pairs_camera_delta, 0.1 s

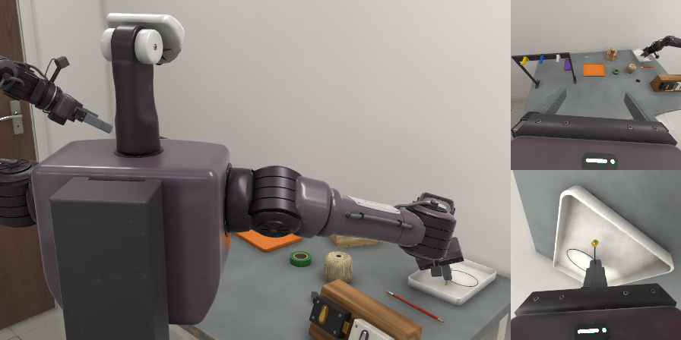R 507 277 1515, 43 66 61, -90 28 34, 0. L -385 -119 1412, 71 38 59, 52 29 -80, 110. Base. Camera 777, 0 -95 -32

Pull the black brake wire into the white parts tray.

R: position x=+0 y=+0 z=+0 rotation rx=+0.1 ry=+0.0 rz=+0.0 grip=+14 | L: position x=+0 y=+0 z=+0 rotation rx=+0.1 ry=+0.0 rz=+0.0 | base forward=+0 left=+0 turn_left=+0.0
